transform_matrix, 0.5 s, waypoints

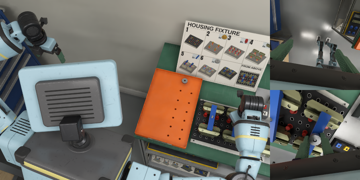R 483 -544 102, 0 0 -100, 64 -77 0, 28. L 414 293 361, 0 0 -100, 0 -100 0, 110. Base. Camera -37 -343 1294, 40 22 -89, 35 -93 -8
right matrix: 0.766 0.643 0.002 0.483 0.643 -0.766 0.003 -0.544 0.003 -0.001 -1.000 0.102; gripper: 0.028
left matrix: 1.000 0.001 0.001 0.414 0.001 -1.000 0.000 0.293 0.001 0.000 -1.000 0.361; gripper: 0.110
base: 0.000 0.000 0.000

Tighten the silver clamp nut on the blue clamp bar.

right matrix: 0.706 0.708 0.002 0.483 0.708 -0.706 0.003 -0.544 0.004 -0.001 -1.000 0.102; gripper: 0.038
left matrix: 1.000 0.001 0.000 0.414 0.001 -1.000 0.000 0.293 0.000 0.000 -1.000 0.361
